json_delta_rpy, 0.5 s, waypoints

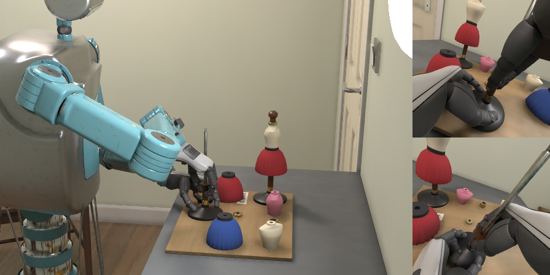R 447 -62 861, 16 23 -96, 82 -57 0, 8, tips 15 35 124, 24 57 125, 6 58 126. L 446 -57 810, 37 -79 -49, -91 -42 -1, 32, tips 18 -15 124, 16 -80 125, 6 -44 73. Base. Camera 453 -1709 1504, 0 96 -29, 100 0 1

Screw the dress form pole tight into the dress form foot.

{"right": {"position": {"x": 0.9, "y": 0.3, "z": 0.2}, "rotation": {"roll": -0.1, "pitch": 0.0, "yaw": 7.9}, "grip": 0.10, "thumb": {"thumb_x": 0.0, "thumb_y": -1.2, "thumb_z": 0.1}, "index": {"index_x": 0.1, "index_y": 1.2, "index_z": 0.3}, "middle": {"middle_x": 0.1, "middle_y": 1.0, "middle_z": 0.0}}, "left": {"position": {"x": -0.9, "y": 0.6, "z": -5.1}, "rotation": {"roll": 0.3, "pitch": 0.5, "yaw": 0.1}, "grip": 0.35, "thumb": {"thumb_x": -2.9, "thumb_y": 0.9, "thumb_z": 0.0}, "index": {"index_x": -1.1, "index_y": 0.4, "index_z": 0.0}, "middle": {"middle_x": 0.0, "middle_y": -0.1, "middle_z": -0.6}}, "base": {"forward": -0.1, "left": 0.2, "turn_left": 0.0}}
